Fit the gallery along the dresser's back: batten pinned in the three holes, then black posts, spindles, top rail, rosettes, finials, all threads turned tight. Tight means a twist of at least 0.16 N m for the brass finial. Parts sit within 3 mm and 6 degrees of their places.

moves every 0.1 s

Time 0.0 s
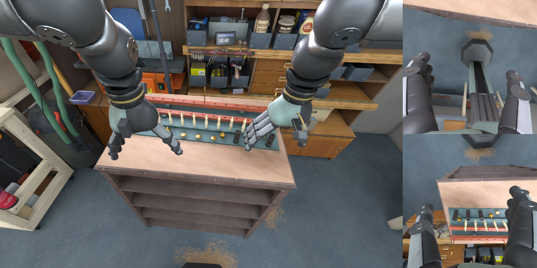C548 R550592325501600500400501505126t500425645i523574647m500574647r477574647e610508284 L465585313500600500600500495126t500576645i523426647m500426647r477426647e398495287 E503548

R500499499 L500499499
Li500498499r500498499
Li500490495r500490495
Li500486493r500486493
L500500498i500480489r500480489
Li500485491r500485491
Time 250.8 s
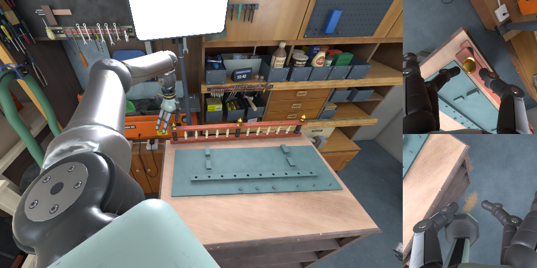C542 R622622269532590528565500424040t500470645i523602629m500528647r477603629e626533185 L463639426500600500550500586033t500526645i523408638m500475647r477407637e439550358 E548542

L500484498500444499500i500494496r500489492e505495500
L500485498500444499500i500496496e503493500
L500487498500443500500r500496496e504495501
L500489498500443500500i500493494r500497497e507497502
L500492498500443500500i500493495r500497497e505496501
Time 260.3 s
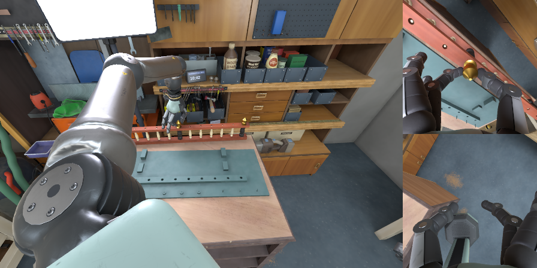C542 R622622269532590528565500424040t500470645i523602629m500528647r477603629e625533185 L469643428500600499583500556019t500520644i523422645m500483646r477422645e448547360 E548542

L499496497501556500500
L499497498500556500500
L499496499500557500500
L499496498501558500500
L499496498501543500500
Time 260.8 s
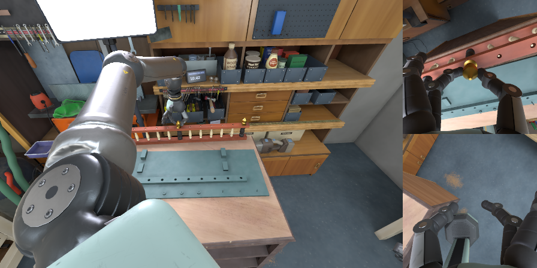C542 R622622269532590528565500424040t500470645i523602629m500528647r477603629e625533185 L468644428500600499590500456019t500520644i523422645m500483646r477422645e448546360 E548542

L499496498500520500500
hold
hold
Lt500481492m500529485
Lt500494498m500509497e503506501
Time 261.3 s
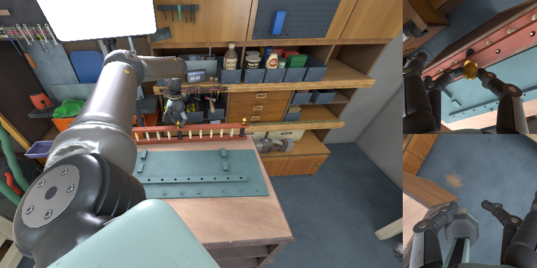C542 R622622269532590528565500424040t500470645i523602629m500528647r477603629e625533185 L468644428500600499586500449019t500520644i523422645m500483646r477422645e449545360 E548542

L500496497500499500500t500501500m500500501
L500497497500495500500m500499500
L500498497500475500500t500500499
L499499497500453500500m500500499
L499499497500444500500t500502499m500497499
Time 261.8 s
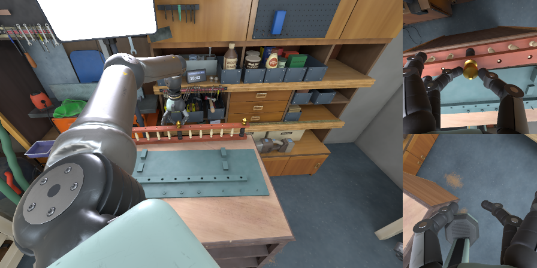C542 R622622269532590528565500424040t500470645i523602629m500528647r477603629e625533185 L468642428500600499600500495025t500523644i523422645m500481646r477422645e448548360 E548542

L500500498500443500500t500503500m500497499
L500500497500443500500t500503500
L500499497500441500500i500496498m500498500r500495498
L500498497500442500500t500501501i500486492m500497501r500486492
L501499497500441500500i500483491r500483491e504503502
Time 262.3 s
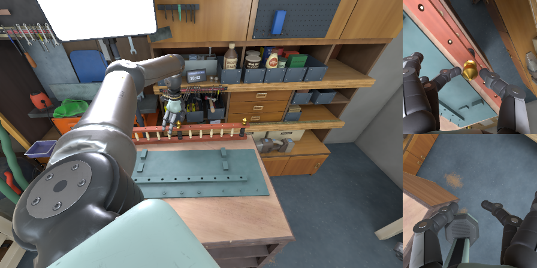C542 R622622269532590528565500424040t500470645i523602629m500528647r477603629e625533185 L468643428500600499551501586032t500526644i523414640m500477646r477414641e448552360 E548542

L500499497500442500500i500486492r500484490
L501498498500443500500i500489492r500489492
L500499498500443500500
L500499498500442500500r500496496e505504501
L499499498500441500500i500496496r500496496
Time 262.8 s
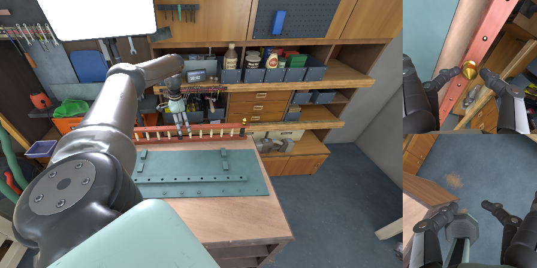C542 R622622269532590528565500424040t500470645i523602629m500528647r477603629e625533185 L468643428500600499448501585033t500526645i523402633m500476647r477401633e448554360 E548542

L501498498500442500500e506500502
L500499497500442500500r500498498
L501498498500442500500i500498498e506499501
L499498498500442500500
L500498498500442500500i500498498r500497498e505499502
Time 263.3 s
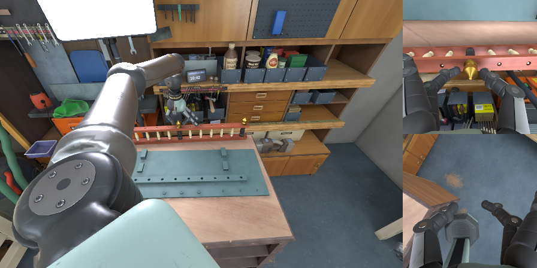C542 R622622269532590528565500424040t500470645i523602629m500528647r477603629e625533185 L469643428500600499400500492033t500526645i523403634m500476647r477403634e448553361 E548542

L499499497500442500500
L500498498500443500500r500496496e506500500
L498499498500441500500r500496496
L500498498500441500500r500497497e506501500
L499499497500442500500i500495496
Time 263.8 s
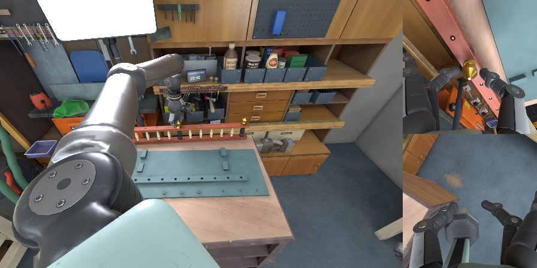C542 R622622269532590528565500424040t500470645i523602629m500528647r477603629e625533185 L468643428500600499451499413033t500526645i523405635m500476647r477398630e448554361 E548542

L500498498500443500500e505500502
L499499497500442500500
L501498498500442500500i500496496
L499499497500442500500i500497497
L500499497500445500500i500497497e503503501
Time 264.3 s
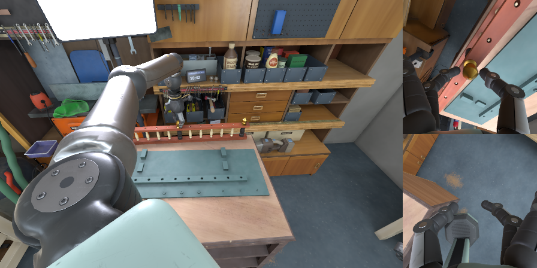C542 R622622269532590528565500424040t500470645i523602629m500528647r477603629e625533185 L468642428500600499563499422033t500526645i523401632m500476647r477398629e448555361 E548542

L499499497500467500500
L500498497500489500500
hold
L500499498
hold
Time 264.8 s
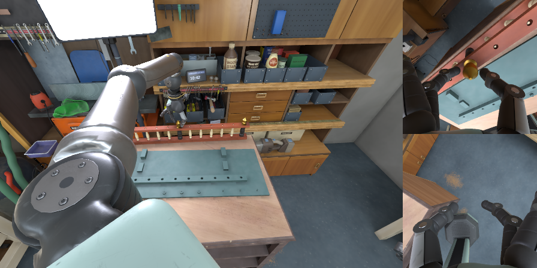C542 R622621269532590528565500424040t500470645i523602629m500528647r477603629e625533185 L468642428500600499577499436033t500526645i523401632m500476647r477398629e448555361 E548542

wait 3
L500499497
hold
hold
L500499498
hold
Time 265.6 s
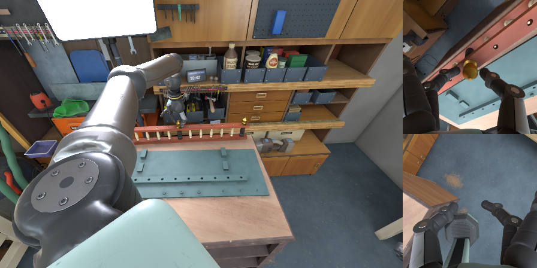C542 R622621269532590528565500424040t500470645i523602629m500528647r477603629e625533185 L468643428500600499577499436033t500526645i523401632m500476647r477398629e448555361 E548542

hold
Lt500497500m500503500
Lt500496500m500505500
L500498498501501500500t500496500
L500498498501502500500t500496500m500505500
Lt500496500m500505500
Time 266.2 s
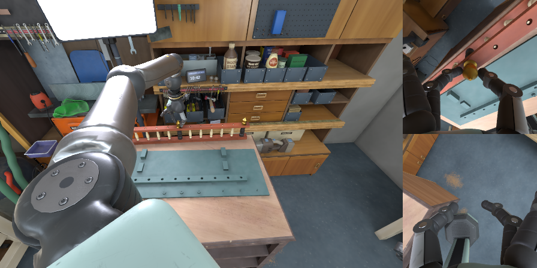C542 R622621269532590528565500424040t500470645i523602629m500528647r477603629e625533185 L468643428500600500575500434025t500523645i523401632m500480647r477398629e447555360 E548542

L500498498500505500500t500499500m500502500
L500498498500525500500t500489496i500498499m500517493r500503503
L500499498500546500500t500479491i500501501m500532484r500505504
L500498498500556500500t500472486i500505504m500540475r500506505
L500497498500558500500i500506505m500539476r500506505
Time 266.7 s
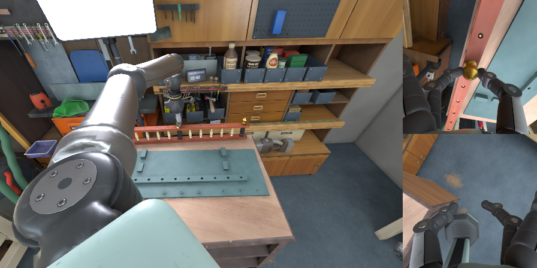C542 R622621269532590528565500424040t500470645i523602629m500528647r477603629e625533185 L468643428500600499517499401020t500520644i523403634m500483646r477403633e448554360 E548542

L500498498501558500500t500472487i500507505m500540476r500506505e503493500
L500497498501558500500i500506505r500507505
L500497498500557500500t500473487i500505504r500507504
L500497498500558500500i500506504r500507504
L500497498501558500500i500503502r500507504
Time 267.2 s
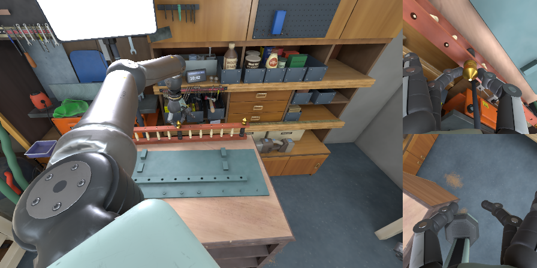C542 R622622269532590528565500424040t500470645i523602629m500528647r477603629e625533185 L469643428500600499421500439019t500520644i523413641m500483646r477413640e448551360 E548542

L500497498501559500500r500507504e503491500
L500497498500558500500i500497498r500507504
L500497497500558500500r500506503
L500497497500558500500e504500501
L500497498501557500500
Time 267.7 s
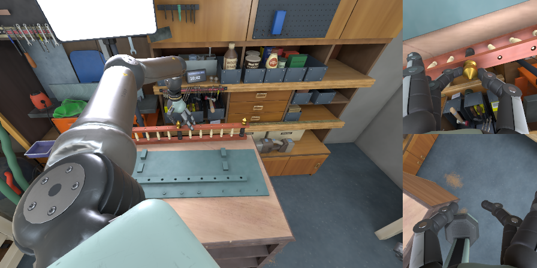C542 R622622269532590528565500424040t500470645i523602629m500528647r477603629e625533185 L469643428500600499409501542019t500520644i523414642m500483646r477421645e448548360 E548542

L500497498501558501500e503502501
L499497497500558501500
L499497497500558500500e504502501
L499497498500558500500
L499497498501558500500e504500500
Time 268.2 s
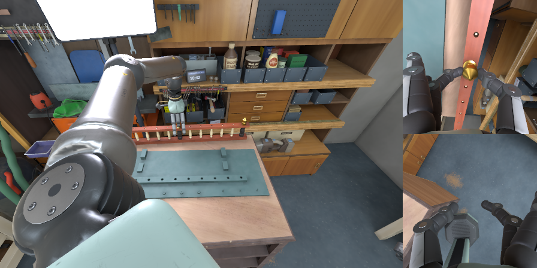C542 R622622269532590528565500424040t500470645i523602629m500528647r477603629e625533185 L469643428500600499494501600019t500520644i523413642m500483646r477421645e448548360 E548542

L499497498501557500500e502503501
L499497497500558500500
L499497498500558501500
L499497498501558501500e502501501
L499497498501558500500
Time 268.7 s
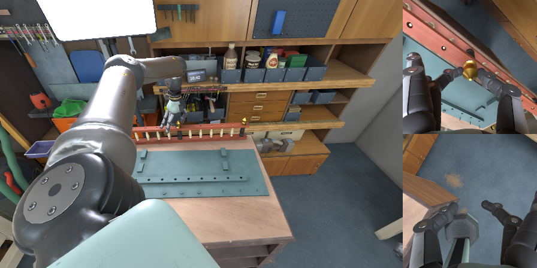C542 R622622269532590528565500424040t500470645i523602629m500528647r477603629e625533185 L468644428500600500586501552019t500520644i523413642m500483646r477421645e448548360 E548542

L499497498500558500500e505501501
L499497498500559500500
L499497498500558500500
L500497498500554500500
L500497498501534500500
